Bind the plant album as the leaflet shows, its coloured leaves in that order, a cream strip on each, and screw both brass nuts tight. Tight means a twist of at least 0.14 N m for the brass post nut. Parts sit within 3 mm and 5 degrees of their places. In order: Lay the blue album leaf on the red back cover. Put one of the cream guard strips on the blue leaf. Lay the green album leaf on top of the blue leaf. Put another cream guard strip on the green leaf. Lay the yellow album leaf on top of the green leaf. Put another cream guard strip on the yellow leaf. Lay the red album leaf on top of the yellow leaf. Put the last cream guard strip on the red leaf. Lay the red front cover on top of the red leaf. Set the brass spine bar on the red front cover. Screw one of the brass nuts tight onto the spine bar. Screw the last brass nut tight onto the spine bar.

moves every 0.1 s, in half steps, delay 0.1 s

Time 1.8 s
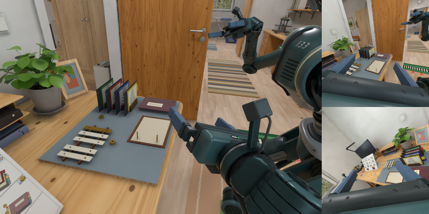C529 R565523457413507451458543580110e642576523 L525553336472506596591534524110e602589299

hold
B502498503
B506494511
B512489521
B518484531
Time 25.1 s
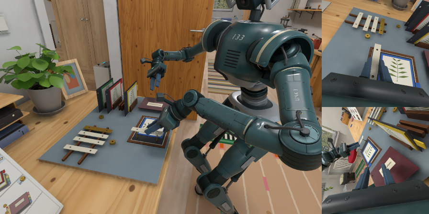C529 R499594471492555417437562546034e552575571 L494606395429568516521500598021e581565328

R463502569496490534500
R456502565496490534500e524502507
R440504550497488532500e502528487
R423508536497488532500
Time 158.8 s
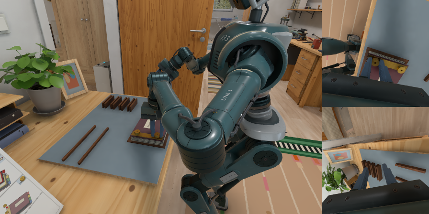C529 R498593485430571508570571492040e566587542 L504610392500600500403500522021e525559320

L500500500502604501500
L500500500502606501500e500486497
L500500500500606500500
L500500500502604501500
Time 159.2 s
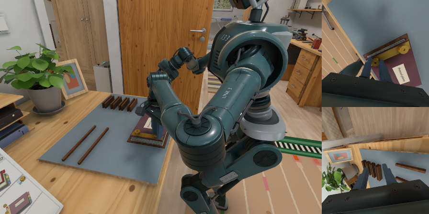C529 R498592485430571508570571492040e566586542 L504610392500600500448500585021e525558320

L500500500502604501500
L500500500502604501500
L500500500502604501500
L500500500502604501500
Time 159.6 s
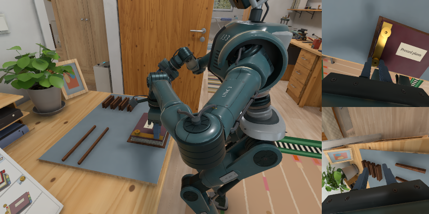C529 R498593485430571508570571492040e566586542 L504610392500600500525500597021e525557320

L500500500500606500500
L501500498500606500500
L501500498502604501500
L501500498500604500500e497488498
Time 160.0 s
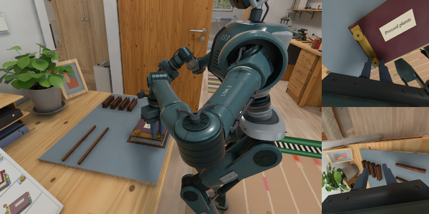C529 R498593486430571508570571492040e566586542 L504610392500600500587500549021e524556320

L500500500500604500500
L500500500500604500500
L501500498500606500500
L501500498500606500500
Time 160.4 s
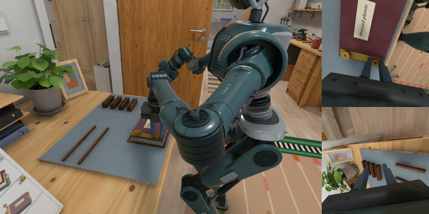C529 R498593485430571508570571492040e566587542 L504610392500600500596500472021e524554320

L500500500500604500500
L500500500500604500500
L498500499502604501500
L498500499502606501500
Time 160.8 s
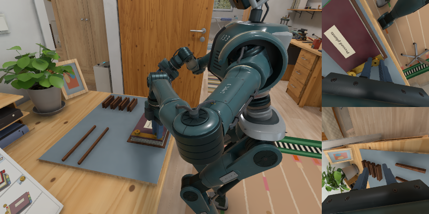C529 R498593485430571508570571492040e566587542 L504610392500600500546500411021e523554320

L498500499500606500500
L500500500500604500500
L500500500502604501500e498488499
L500500500502604501500
